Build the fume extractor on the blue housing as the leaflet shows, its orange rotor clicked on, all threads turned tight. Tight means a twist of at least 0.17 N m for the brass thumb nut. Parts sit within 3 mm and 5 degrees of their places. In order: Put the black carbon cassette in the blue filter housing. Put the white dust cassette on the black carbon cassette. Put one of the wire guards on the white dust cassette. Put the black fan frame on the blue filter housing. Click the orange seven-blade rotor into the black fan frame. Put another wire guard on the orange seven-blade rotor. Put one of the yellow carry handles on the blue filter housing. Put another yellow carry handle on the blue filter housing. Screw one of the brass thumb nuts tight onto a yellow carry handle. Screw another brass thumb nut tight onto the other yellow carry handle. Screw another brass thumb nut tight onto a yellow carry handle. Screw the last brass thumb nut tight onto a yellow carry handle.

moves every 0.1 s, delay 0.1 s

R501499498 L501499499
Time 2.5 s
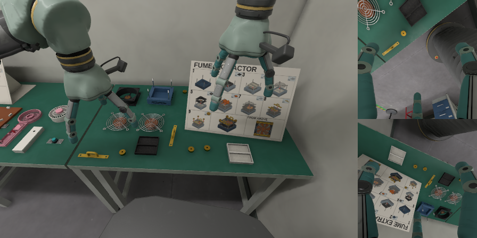C545 R532554330500600500401500517142t500418647i571541647m429541647e592513296 L452574324500600500599500484142t500582647i571459647m429459647e388536307 E509544

B501502496
B503509485
B506517470
B509525456
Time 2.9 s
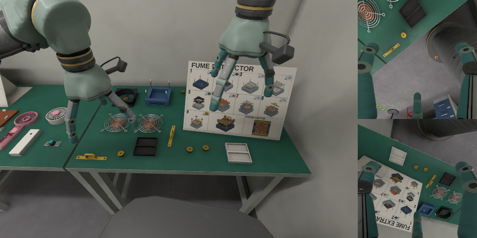C545 R532554330499600500401499517142t500418647i571541647m429541647e591513297 L452574325500600500599500484142t500582647i571459647m429459647e387536308 E509544

L497500500 B512532445
B514538437
R498499500 B515541431
B516541428
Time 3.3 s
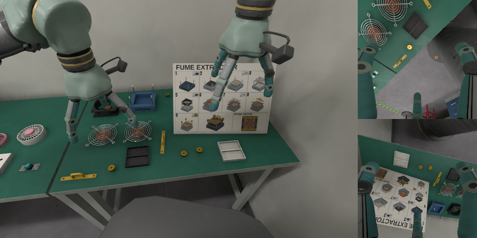C545 R532554330500600500401500517142t500418647i571541647m429541647e592513297 L452574325500600500599500484142t500582647i571459647m429459647e388536307 E509544

B516540428
B515539432
L503498499 B513535439
B511529449
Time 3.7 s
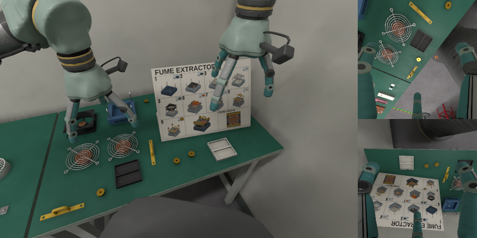C545 R533554330500600500401500517142t500418647i571541647m429541647e592513296 L452574324500600499599500484142t500582647i571459647m429459647e388536307 E509544

B508522462
B505514476
B502506489
hold
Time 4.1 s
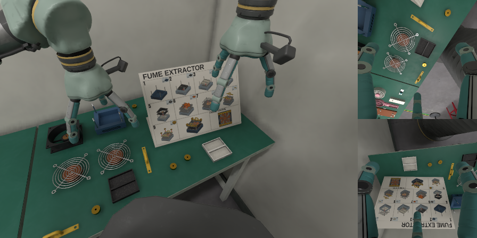C545 R533554330500600500401500517142t500418647i571541647m429541647e593513296 L453574324500600499599500484142t500582647i571459647m429459647e389536307 E509544

hold
hold
hold
hold
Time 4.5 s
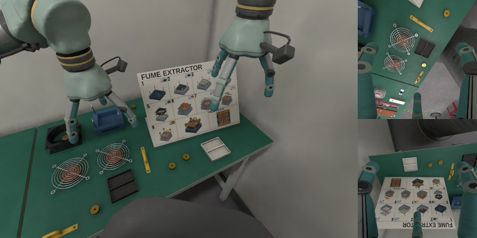C545 R532554330500600500401500517142t500418647i571541647m429541647e591513297 L452574324500600500599500484142t500582647i571459647m429459647e387536307 E509544

hold
hold
hold
L501500498500498500500t500496500i496502500m504502500
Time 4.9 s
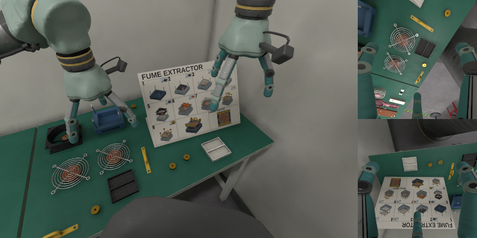C545 R532554330500600500401500517142t500418647i571541647m429541647e592513296 L452574324500600500599500484142t500582647i571459647m429459647e388536307 E509544

L501501498500496500500t500488500i489506500m511506500
L500504497500493500500t500488500
L501506496500489500500t500490500i491506500m509506500
L501509495500485500500t500493500i491506500m509506500
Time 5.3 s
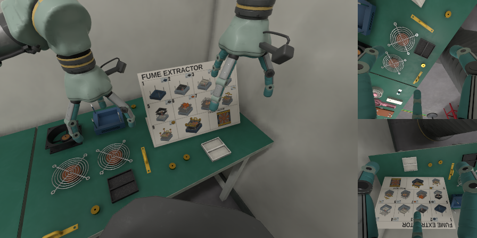C545 R532554330500600500401500517142t500418647i571541647m429541647e592513296 L452575324500600500599500489125t500571647i561465647m439465647e388536307 E509544

L501512494500482500500t500494500i490506500m510506500
L501515493500478500500t500495500i490505500m510505500
L501517491500474500500t500494500i490505500m510505500
L501519490500470500500t500493500i490506500m510506500
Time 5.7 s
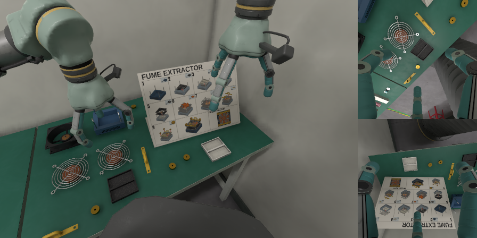C545 R532554330500600500401500517142t500418647i571541647m429541647e592513296 L452581322500600499599500515101t500562647i549472647m451472647e387542307 E509544

L502521490500468501500t500492500i490506500m510506500
L502522490500467501500t500492500i490506500m510506500
L502523490500466500500t500491500i490506500m510506500
L501523490501466500500t500492500i490506500m510506500
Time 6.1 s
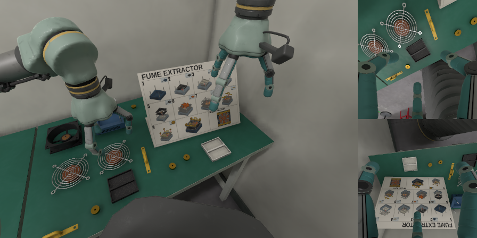C545 R532554330500600500401500517142t500418647i571541647m429541647e592513296 L452589319500600499586500551077t500553647i538478647m462478647e386548308 E509544

L501523490500466500500t500492500i489506500m511506500
L501523490500466500500t500489500i489506500m511506500
L501523489500466500500t500488500i489506500m511506500
L501523489500466500500t500488500i490506500m510506500
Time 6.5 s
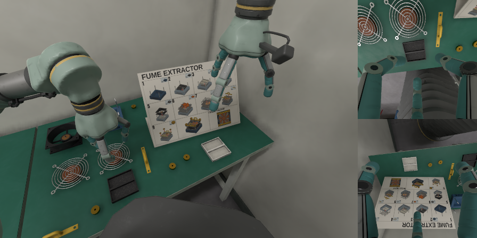C545 R532554330500600500401500517142t500418647i571541647m429541647e592513297 L453597316500600500559500580050t500540647i525485647m475485647e386556307 E509544

L501524490500466500500t500487500i495503500m505503500
L501524490500466500500t500487500i496503500m504503500
L501524490500466500500i498501499m502501499
L501524490500466500500t500491496i486508494m514508494e501528496
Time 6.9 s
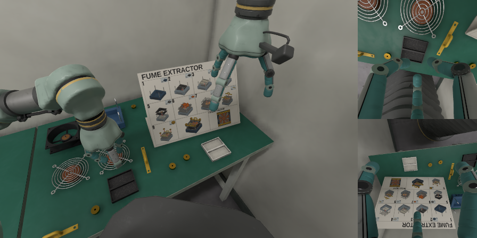C545 R532554330500600500401500517142t500418647i571541647m429541647e592513296 L453606313500600500523500597031t500526647i519489647m481489647e385563306 E509544

L501524490500466500500t500496500i499500500m501500500
L501525490500467501500t500491496i490506495m510506495
L501524490500469501500t500484493i484510489m517510489
L501522492500473500500t500499500i501499500m499499500
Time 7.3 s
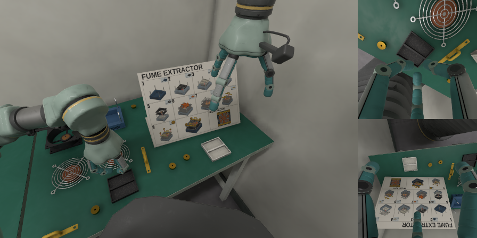C545 R532554330500600500401500517142t500418647i571541647m429541647e592513296 L453614310500600499485501599007t500515643i509495642m491495642e385572304 E509544

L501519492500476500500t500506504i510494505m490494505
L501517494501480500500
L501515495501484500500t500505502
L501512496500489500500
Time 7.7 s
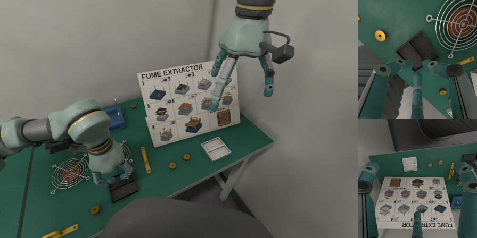C545 R532554330500600500401500517142t500418647i571541647m429541647e592513297 L453621308500600500461500592025t500521647i518490646m483490646e385578302 E509544

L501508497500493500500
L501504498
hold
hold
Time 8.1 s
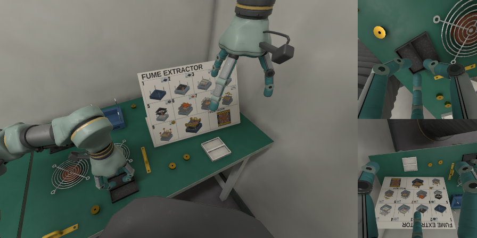C545 R532554330500600500401500517142t500418647i571541647m429541647e592513297 L453623308500600500455500589026t500521646i518489647m482489647e385580301 E509544

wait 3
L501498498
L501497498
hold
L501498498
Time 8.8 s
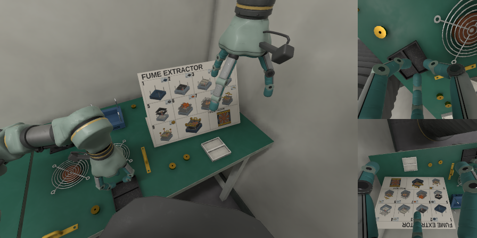C545 R532554330500600500401500517142t500418647i571541647m429541647e592513297 L453623308500600500455500589026t500521646i518489647m482489647e385580301 E509544

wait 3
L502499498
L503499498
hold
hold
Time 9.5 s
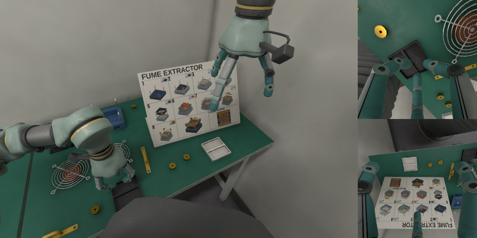C545 R532554330500600500401500517142t500418647i571541647m429541647e592513297 L453623307500600500455500589026t500521646i518489647m482489647e386580302 E509544

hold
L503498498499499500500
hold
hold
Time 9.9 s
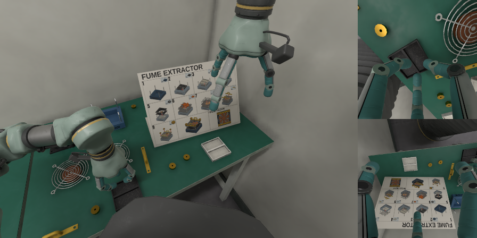C545 R532554330500600500401500517142t500418647i571541647m429541647e592513297 L454623307500600499454501589027t500521646i518489647m482489647e386581302 E509544

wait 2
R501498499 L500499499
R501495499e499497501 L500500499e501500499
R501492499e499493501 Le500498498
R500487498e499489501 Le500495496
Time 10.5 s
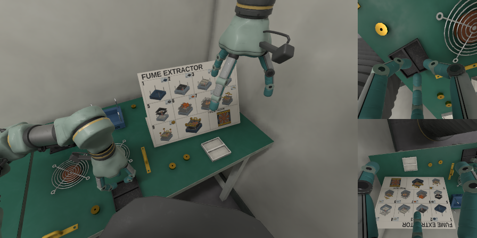C545 R532554330500600500401500516142t500418647i571541647m429541647e591512296 L454623307500600499454501589027t500521646i518489647m482489647e386581302 E509544

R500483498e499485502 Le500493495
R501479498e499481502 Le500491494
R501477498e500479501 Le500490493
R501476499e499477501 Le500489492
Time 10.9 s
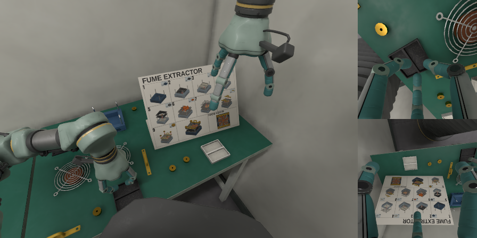C545 R532554330500600500401500516142t500418647i571541647m429541647e591511296 L454629307500600499454501589027t500521646i518489647m482489647e386583300 E509544

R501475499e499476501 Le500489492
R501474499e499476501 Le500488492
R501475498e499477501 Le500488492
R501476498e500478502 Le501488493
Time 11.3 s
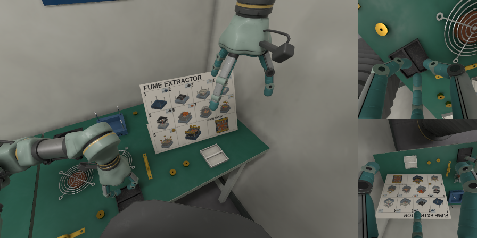C545 R532553330500600500401500517142t500418647i571541647m429541647e591511296 L454637307500600499454501589027t500521646i518489647m482489647e385588297 E509544

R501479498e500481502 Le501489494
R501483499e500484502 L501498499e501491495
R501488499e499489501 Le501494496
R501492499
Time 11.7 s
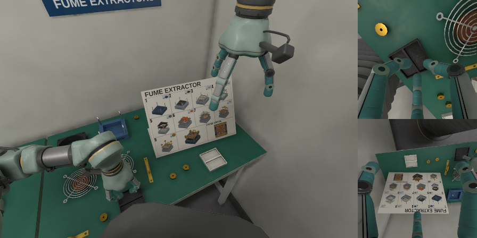C545 R532554330500600500401500517142t500418647i571541647m429541647e592512297 L454644307500600499454501589027t500521646i518489647m482489647e385591295 E509544

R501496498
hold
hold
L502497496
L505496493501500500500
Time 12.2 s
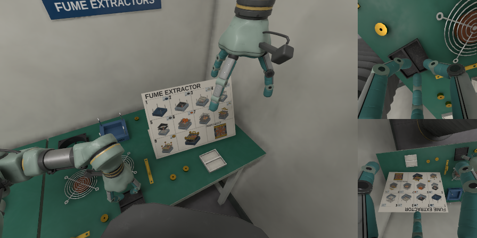C545 R532554330500600500401500517142t500418647i571541647m429541647e592513296 L454646307500600499454501589027t500521646i518489647m482489647e385592295 E509544

L508496489e508499507
L511497486e509498510
L510499487501500501500
L508501489
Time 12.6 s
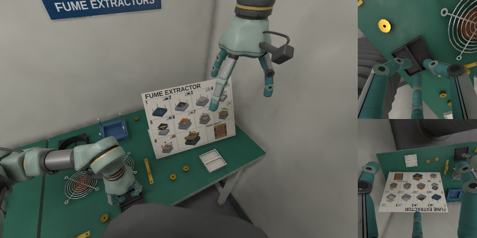C545 R532554330500600500401500517142t500418647i571541647m429541647e592513296 L456645304500600500454500589027t500521646i518489647m482489647e387592296 E509544

hold
L502500496
hold
hold
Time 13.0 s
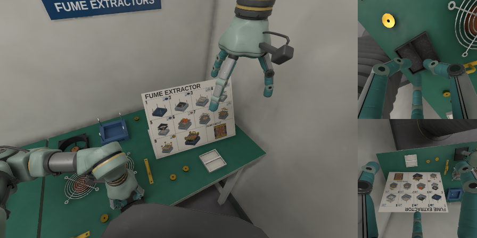C545 R532554330500600500401500517142t500418647i571541647m429541647e591513296 L458646302500600500454500589027t500521646i518489647m482489647e389593298 E509544

hold
L501509499
L501518499e499505496
L500526499e498505495
L500527500e499506495
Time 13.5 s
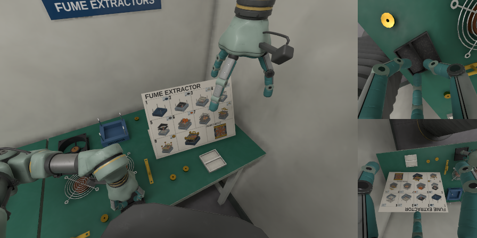C545 R532554330500600500401500517142t500418647i571541647m429541647e591513297 L458650302500600500454500589027t500521646i518489647m482489647e388594297 E509544

L500522499
L500516499
hold
L501503499
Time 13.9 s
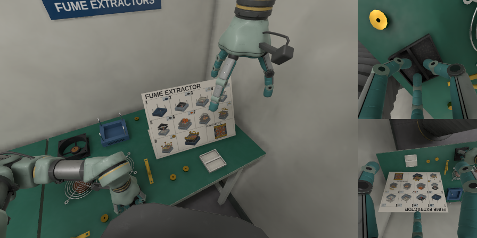C545 R532554330500600500401500517142t500418647i571541647m429541647e592513296 L458657302499600500454500589027t500521646i518489647m482489647e388596295 E509544

hold
hold
hold
L501500499t500492500i492504500m507504500
L501501499t500498500i498501499m502501499
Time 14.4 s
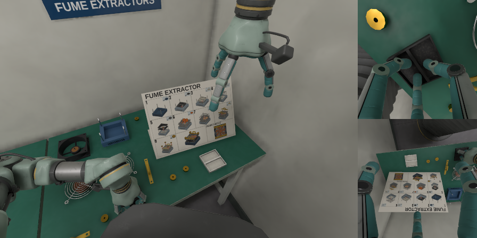C545 R532554330500600500401500517142t500418647i571541647m429541647e592513297 L458658302500600500454500589025t500520646i518490647m482490647e388597295 E509544

Lt500495498i493504497m507504497
L500501499t500492497i489506495m511506495
Lt500491497i489507495m511507495
hold
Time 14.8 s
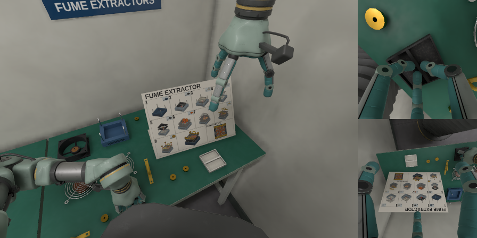C545 R532554330500600500401500517142t500418647i571541647m429541647e592513296 L458658302500600500454500589006t500513645i508494643m492495643e388597295 E509544

hold
Li495504498m505504498
hold
Lt500494498
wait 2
Lt500493497i494504497m506504497
hold
L500497499
L500495499
L501490499
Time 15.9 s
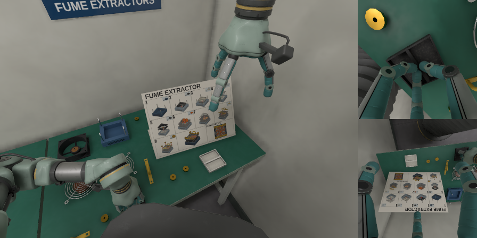C545 R532554330500600500401500517142t500418647i571541647m429541647e591513297 L458658302499600500454500589004t500513646i507495644m493495644e388597295 E509544

L501486499
L501484499
L501485499
L500489499
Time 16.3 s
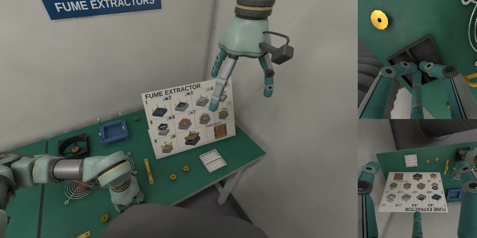C545 R532554330500600500401500517142t500418647i571541647m429541647e592513296 L458654302500600500454500589004t500513646i507495644m493495644e388595296 E509544

hold
hold
L501498499
hold
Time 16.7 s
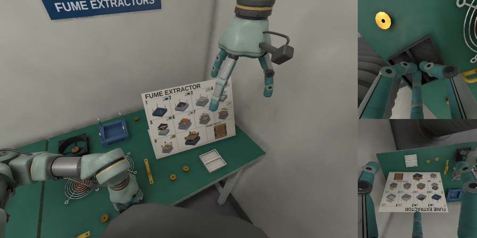C545 R532554330500600500401500517142t500418647i571541647m429541647e592513296 L458652302500600500454500589004t500513646i507495644m493495644e388594296 E509544

hold
L501495499
L500490500
L499482502
L497477506
L493474515
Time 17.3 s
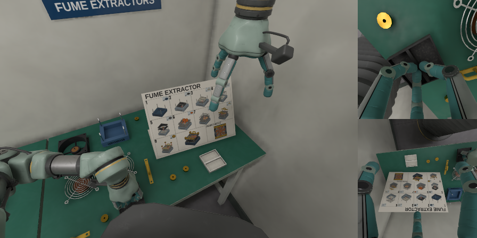C545 R532554330500600500401500517142t500418647i571541647m429541647e592513296 L457649302500600500454500589004t500513646i507495644m493495644e388592298 E509544

L488474526500501500500
L482475539
L477476548500501500500
L473478556500501500500
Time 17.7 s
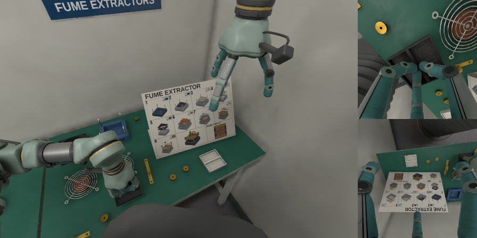C545 R532554330500600500401500517142t500418647i571541647m429541647e591513297 L453641312500600500455500589004t500513646i507495644m493495644e384584298 E509544

L471480560500502500500
L471483562
L470485563501502500500
L470487563
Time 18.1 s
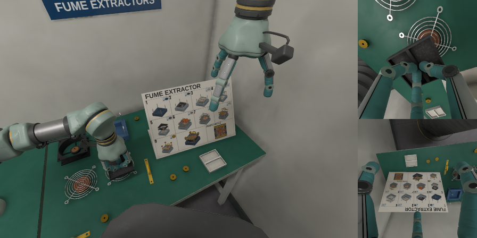C545 R532554330500600500401500517142t500418647i571541647m429541647e592513296 L444635330500600500456500590004t500513646i507495644m493495644e382578298 E509544

L470488563501502500500
L470490563
L470491563501502500500
L469493564
